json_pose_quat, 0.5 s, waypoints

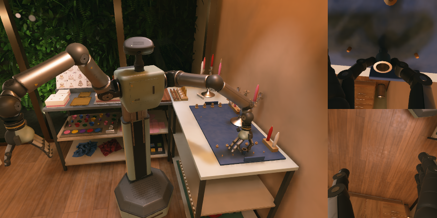R 439 -631 360, 0 0 -100, 0 100 0, 126, tips 0 -75 145, 23 74 147, 0 74 147, -23 74 147. L 569 529 51, 23 -10 -97, 32 95 -2, 26, tips 0 24 144, 23 -97 134, 0 -20 146, -23 -97 133. Base. Camera 1221 -414 914, -78 40 -48, 45 89 1
{"right": {"position": [0.439, -0.631, 0.360], "rotation": [0.001, 0.000, -1.000, -0.001], "gripper": 0.126, "thumb": [0.000, -0.075, 0.145], "index": [0.023, 0.074, 0.147], "middle": [0.000, 0.074, 0.147], "ring": [-0.023, 0.074, 0.147]}, "left": {"position": [0.569, 0.529, 0.051], "rotation": [0.125, 0.160, 0.979, -0.031], "gripper": 0.026, "thumb": [0.000, 0.024, 0.144], "index": [0.023, -0.097, 0.134], "middle": [0.000, -0.020, 0.146], "ring": [-0.023, -0.097, 0.133]}, "base": [0.000, 0.000, 0.000]}

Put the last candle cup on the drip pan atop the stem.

{"left": {"position": [0.569, 0.529, 0.064], "rotation": [0.125, 0.164, 0.978, -0.031], "gripper": 0.011, "thumb": [0.000, 0.014, 0.142], "index": [0.023, -0.086, 0.142], "middle": [0.000, -0.006, 0.141], "ring": [-0.023, -0.085, 0.142]}}
